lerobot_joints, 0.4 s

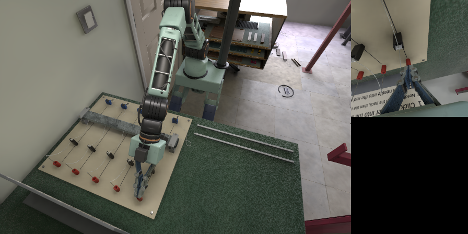R joints 5 36 10 85 -21 19 19, 768 22 57, 65 0 -76, 0 100 0, 0. Torso joints 236. Base. Camera 873 201 644, -58 -23 -78, -35 94 -2
{"j1.pos": 4.5, "j2.pos": 36.4, "j3.pos": 10.0, "j4.pos": 85.2, "j5.pos": -21.0, "j6.pos": 19.0, "j7.pos": 18.5, "grip.pos": 0, "t1.pos": 236.1, "forward.pos": 0.0, "left.pos": 0.0, "turn_left.pos": 0.0}

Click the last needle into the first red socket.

{"j1.pos": 4.3, "j2.pos": 37.5, "j3.pos": 9.8, "j4.pos": 85.0, "j5.pos": -21.0, "j6.pos": 18.8, "j7.pos": 18.6, "grip.pos": 0, "t1.pos": 235.8, "forward.pos": 0.0, "left.pos": 0.1, "turn_left.pos": 0.0}
